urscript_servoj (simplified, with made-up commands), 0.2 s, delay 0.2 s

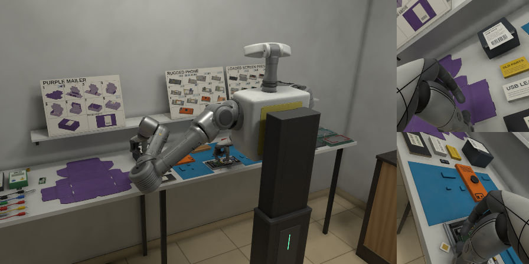R joints 83 35 -127 131 2 -60 113, 419 1 54, 0 -1 -100, 76 65 -1, 4, tips 17 36 122, 19 65 124, 6 47 80, -11 43 71. L joints -12 60 1 137 33 -80 50, 456 464 153, 0 0 -100, -97 -25 0, 5, tips 17 -35 122, 19 -66 124, 6 -47 80, -11 -44 72. Torso joints 821. Base. Camera -1086 927 896, 83 -43 -35, -45 -89 2
right: servoj([1.4460, 0.6160, -2.2106, 2.2847, 0.0335, -1.0431, 1.9680])
right: rq_move(246)
right: set_thumb([0.017, 0.036, 0.122])
right: set_index([0.019, 0.065, 0.124])
right: set_middle([0.006, 0.047, 0.080])
right: set_ring([-0.011, 0.043, 0.071])
left: servoj([-0.2046, 1.0395, 0.0244, 2.3895, 0.5775, -1.3923, 0.8688])
left: rq_move(242)
left: set_thumb([0.017, -0.035, 0.122])
left: set_index([0.019, -0.066, 0.124])
left: set_middle([0.006, -0.047, 0.080])
left: set_ring([-0.011, -0.044, 0.072])
set_torso([0.821])
set_base([0.000, 0.000, 0.0000])

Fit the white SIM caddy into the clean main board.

right: servoj([1.4308, 0.6085, -2.2079, 2.2719, 0.0210, -1.0473, 1.9670])
right: set_middle([0.007, 0.047, 0.080])
left: servoj([-0.2048, 1.0392, 0.0251, 2.3884, 0.5785, -1.3909, 0.8679])
left: rq_move(243)
set_base([0.000, 0.000, 0.0001])
